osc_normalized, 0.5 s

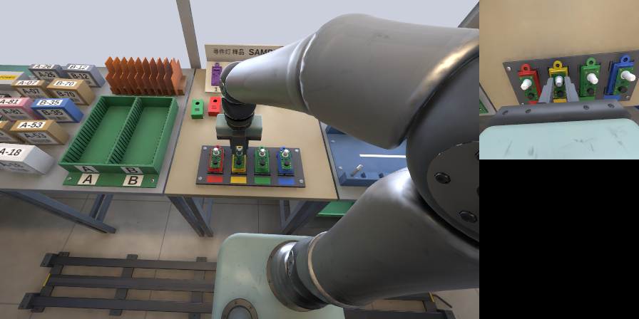R 336 170 47, 0 0 -100, 1 -100 0, 21. Camera 2 153 513, 54 3 -84, 5 -100 0

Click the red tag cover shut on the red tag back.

[0.122, 0.060, 0.176, 0.000, 0.000, 0.000, 0.15]
